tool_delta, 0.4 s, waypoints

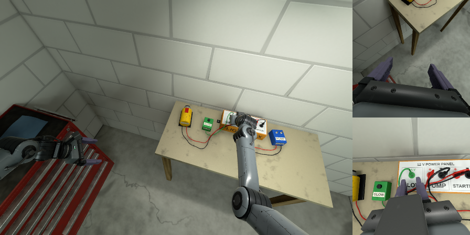R 351 789 523, 8 76 64, 99 0 -13, 26. L -375 690 275, 48 82 29, 40 9 -91, 94. Base. Camera 920, 0 83 56, 100 0 0

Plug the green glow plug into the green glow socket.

R507500418500500500500 L500500500 B500500500
